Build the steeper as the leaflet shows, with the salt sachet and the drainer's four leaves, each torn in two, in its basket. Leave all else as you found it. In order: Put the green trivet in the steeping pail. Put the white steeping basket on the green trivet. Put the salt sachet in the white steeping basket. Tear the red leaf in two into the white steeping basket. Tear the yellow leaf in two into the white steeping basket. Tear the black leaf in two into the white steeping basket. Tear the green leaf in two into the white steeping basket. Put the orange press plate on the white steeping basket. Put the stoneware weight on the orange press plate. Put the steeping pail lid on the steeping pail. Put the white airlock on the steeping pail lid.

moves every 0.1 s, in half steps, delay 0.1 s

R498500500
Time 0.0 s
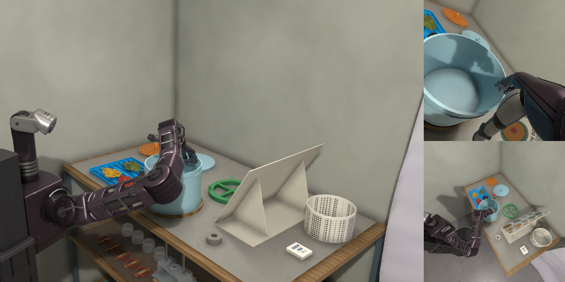C519 R479651611500600500548500588081t513490603i518589604m503590605r489590602l476588586e470626525

hold
Ri501500500r500491501l500498501
R498498502m501500500r500464495l502480506
Ri502500500m502500500r502446473l505455497
Rr502455456l506448474
Rl504465460
Rr501496480
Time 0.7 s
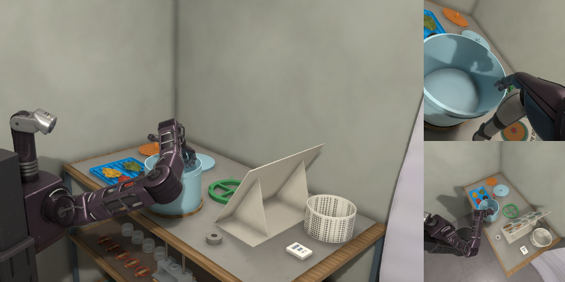C519 R479651611500600500548500588081t513490603i519589604m505590605r491537579l480545584e470626526

Rl500499487
Rr500500498l501500498
R498496500r500501496l500501498
R498488500r500501497l500501497e500490498
R498474502e500476498
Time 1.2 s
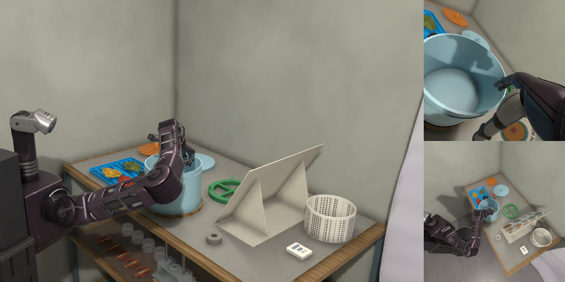C519 R479651611499600500548500588081t513489603i520589604m505590605r492534557l482532552e470626526

R498462502r500500499e500464500
R498452502e500458500
R498446500e500454500
R498448500e500454500
R498454502e500456500
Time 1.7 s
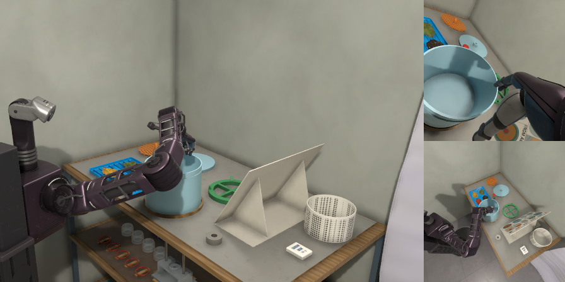C519 R479639611499600500548500588081t513489603i520589604m505590605r492534555l482533550e470616526

R498456502e500458500
R498456502e500460500
R498458500e500462498
R498462500e500462498
R498462502e500462498
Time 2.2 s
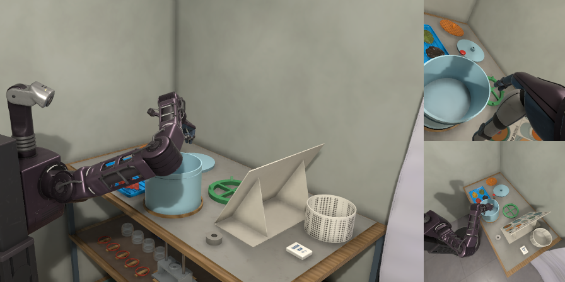C519 R479628611499600500548500588081t513489603i520589604m505590605r492534555l482533550e470605526

R498462502e502464498
R498458502e502460498
R498454500e500456498
R498452500e500456498
R498454502e500458498
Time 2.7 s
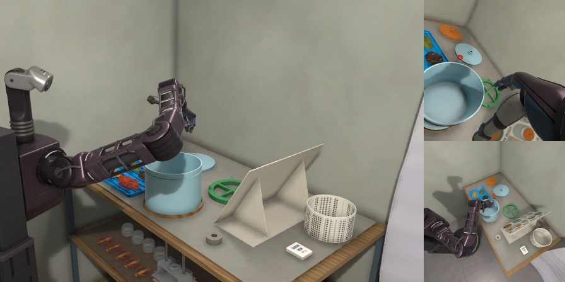C519 R479617611499600500548500588081t513489603i520589604m505590605r492534555l482533550e470594526

R498458502e500460498
R498466502e503464496
R498478500e503474496
hold
hold
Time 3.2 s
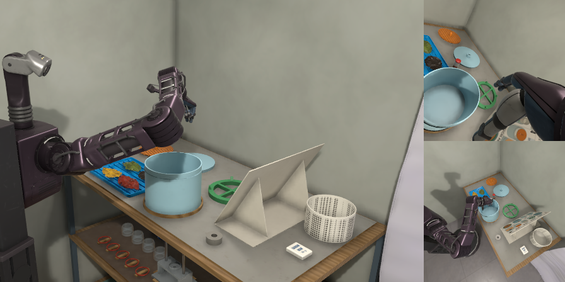C519 R479608611500600500548500588081t513489603i520589604m505590605r492534555l482533550e470583526

hold
hold
hold
B502496498
B506487492
B511474485
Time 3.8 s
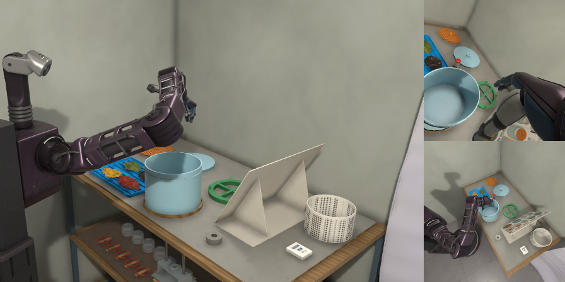C519 R479608610500600500548500588081t513489603i520589604m505590605r492534555l482533550e470583525

B516462478
B519454472
R504502501 B521449469
B522448469
B521449470
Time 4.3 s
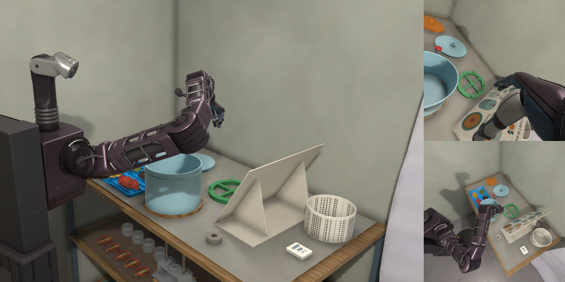C519 R506609597499600500555500583081t513489603i520589604m505590605r492534555l482533550e490583513

B518456474
B514465480
B510477486
hold
hold
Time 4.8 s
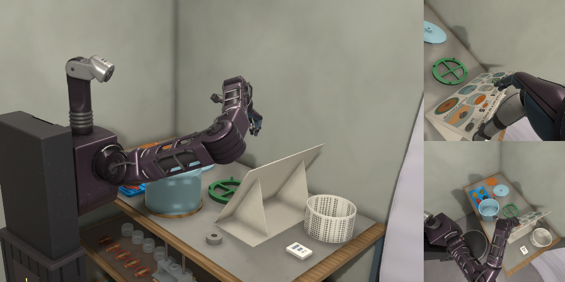C519 R533609582499600500562500578081t513489603i520589604m505590605r492534555l482533550e509583500

hold
hold
hold
hold
hold
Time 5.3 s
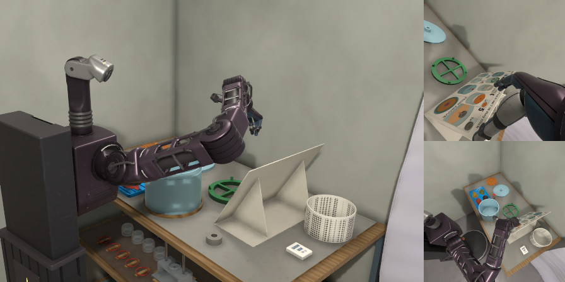C519 R532608582500600500562500578081t513489603i520589604m505590605r492534555l482533550e509583499

hold
hold
hold
hold
R516504510506504501500
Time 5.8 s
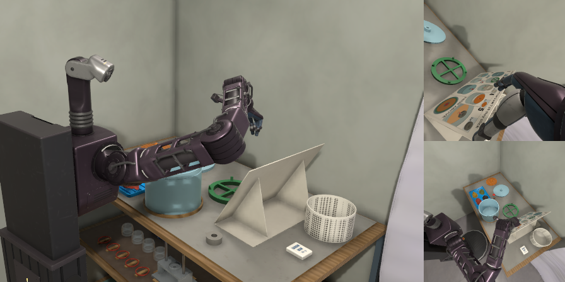C519 R532608582500600500562500578081t513489603i520589604m505590605r492534555l482533550e509583499

R535510520514508503500e515528505
R548516524519510506500e523542509
R554518526521510506500e520540510
R546514522518508504500e516532510
R533510517514506503500
